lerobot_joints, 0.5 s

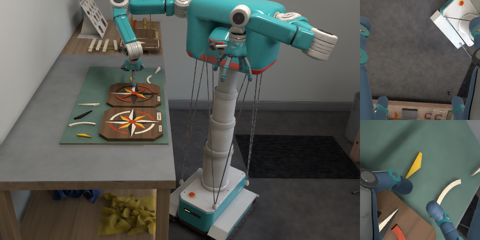R joints 65 71 -92 117 86 -101 -74, 263 -422 90, -47 -47 -75, -70 71 0, 26, tips 0 -20 111, 96 0 109, 0 20 112, -91 0 113. L joints 79 58 -54 113 -81 103 -18, 404 207 293, 0 0 -100, 0 -100 0, 126, tips 0 73 123, 73 0 123, 0 -73 123, -73 0 123. Torso joints 541. Base. Camera 1548 732 793, -73 -47 -50, -57 82 5
{"right_j1.pos": 64.9, "right_j2.pos": 71.5, "right_j3.pos": -92.0, "right_j4.pos": 117.1, "right_j5.pos": 86.1, "right_j6.pos": -101.3, "right_j7.pos": -73.6, "right_grip.pos": 21, "right_thumb_x.pos": 0.0, "right_thumb_y.pos": -19.8, "right_thumb_z.pos": 111.1, "right_index_x.pos": 96.2, "right_index_y.pos": 0.0, "right_index_z.pos": 108.7, "right_middle_x.pos": 0.0, "right_middle_y.pos": 19.5, "right_middle_z.pos": 111.7, "right_ring_x.pos": -91.2, "right_ring_y.pos": 0.0, "right_ring_z.pos": 112.9, "left_j1.pos": 79.0, "left_j2.pos": 58.0, "left_j3.pos": -54.3, "left_j4.pos": 112.8, "left_j5.pos": -81.2, "left_j6.pos": 103.0, "left_j7.pos": -17.7, "left_grip.pos": 100, "left_thumb_x.pos": 0.0, "left_thumb_y.pos": 72.7, "left_thumb_z.pos": 123.1, "left_index_x.pos": 72.8, "left_index_y.pos": 0.0, "left_index_z.pos": 123.1, "left_middle_x.pos": 0.0, "left_middle_y.pos": -72.8, "left_middle_z.pos": 123.1, "left_ring_x.pos": -72.8, "left_ring_y.pos": 0.0, "left_ring_z.pos": 123.1, "t1.pos": 541.0, "forward.pos": 0.0, "left.pos": 0.0, "turn_left.pos": 0.0}

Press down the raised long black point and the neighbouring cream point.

{"right_j1.pos": 63.5, "right_j2.pos": 69.6, "right_j3.pos": -93.1, "right_j4.pos": 114.5, "right_j5.pos": 85.1, "right_j6.pos": -101.4, "right_j7.pos": -74.1, "right_grip.pos": 21, "right_thumb_x.pos": 0.0, "right_thumb_y.pos": -20.6, "right_thumb_z.pos": 111.4, "right_index_x.pos": 95.7, "right_index_y.pos": 0.0, "right_index_z.pos": 109.2, "right_middle_x.pos": 0.0, "right_middle_y.pos": 19.6, "right_middle_z.pos": 111.6, "right_ring_x.pos": -98.3, "right_ring_y.pos": 0.0, "right_ring_z.pos": 106.6, "left_j1.pos": 79.1, "left_j2.pos": 57.5, "left_j3.pos": -54.5, "left_j4.pos": 112.2, "left_j5.pos": -81.3, "left_j6.pos": 103.1, "left_j7.pos": -17.8, "left_grip.pos": 100, "left_thumb_x.pos": 0.0, "left_thumb_y.pos": 72.7, "left_thumb_z.pos": 123.1, "left_index_x.pos": 72.8, "left_index_y.pos": 0.0, "left_index_z.pos": 123.1, "left_middle_x.pos": 0.0, "left_middle_y.pos": -72.8, "left_middle_z.pos": 123.1, "left_ring_x.pos": -72.8, "left_ring_y.pos": 0.0, "left_ring_z.pos": 123.1, "t1.pos": 540.8, "forward.pos": 0.1, "left.pos": 0.0, "turn_left.pos": 0.0}
